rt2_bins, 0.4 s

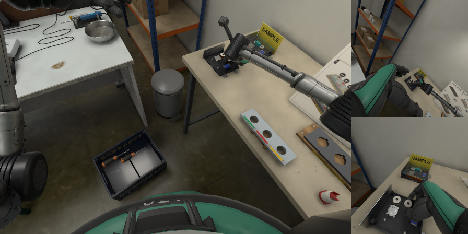R 653 -321 22, 44 15 -89, 35 -94 1, 8, tips 15 31 124, 15 63 125, 6 44 70, -10 41 63, -22 39 57. L 517 42 337, -20 -91 -36, -98 19 7, 96, tips 15 12 123, 21 -106 124, 4 -106 125, -13 -107 122, -28 -104 102. Base. Camera 106 -10 524, 50 -8 -86, -14 -99 1

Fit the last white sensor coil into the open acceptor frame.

0 128 128 128 128 128 128 223 127 125 128 128 132 128 128 128 128 128 128 128 128 128 128 128 128 128 128 128 128 0 128 128 128 128 128 128 128 128 128 128 128 128 128 128 128 128 128 128
